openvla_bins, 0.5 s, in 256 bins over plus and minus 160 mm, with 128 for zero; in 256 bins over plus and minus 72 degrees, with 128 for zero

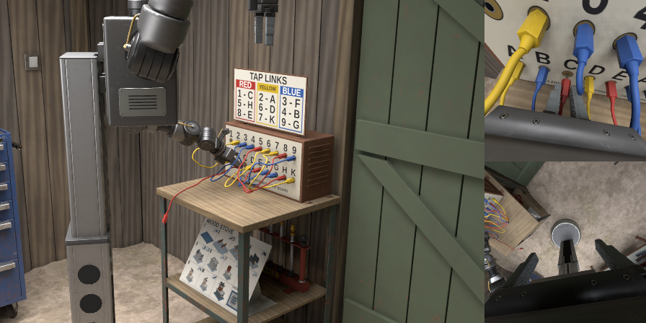R 59 -332 1506, -1 97 26, 20 26 -95, 110. L -20 14 2347, 58 50 64, 64 21 -74, 17. Base. Camera 1510, 2 -97 -26

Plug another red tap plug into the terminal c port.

128 128 127 128 128 128 255 144 125 140 129 128 127 0 128 128 128
